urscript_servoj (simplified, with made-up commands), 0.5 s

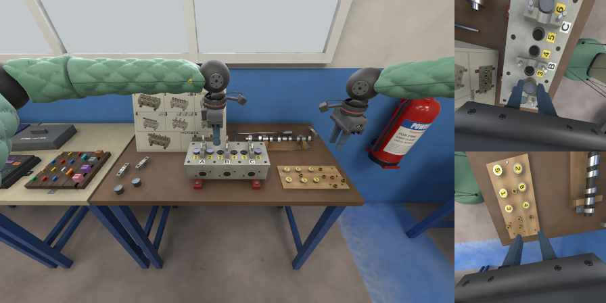R joints -40 120 35 119 106 -71 -47, 654 -394 151, 0 0 -100, 100 3 0, 32. L joints 102 35 -95 115 -81 88 -10, 661 34 171, -1 1 -100, -100 0 1, 27. Torso joints 563. Base. Head 0 39. Camera 148 -4 532, 77 0 -64, 0 -100 0
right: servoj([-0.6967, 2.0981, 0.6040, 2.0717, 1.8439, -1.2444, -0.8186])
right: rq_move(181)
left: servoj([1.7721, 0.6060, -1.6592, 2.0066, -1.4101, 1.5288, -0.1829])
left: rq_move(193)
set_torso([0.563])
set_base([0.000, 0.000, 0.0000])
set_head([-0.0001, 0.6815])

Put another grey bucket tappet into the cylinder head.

right: servoj([-0.6954, 2.0967, 0.6039, 2.0733, 1.8434, -1.2445, -0.8182])
left: servoj([1.7370, 0.5854, -1.6762, 1.9983, -1.4562, 1.4993, -0.1706])
left: rq_move(255)
set_base([0.000, 0.000, -0.0003])
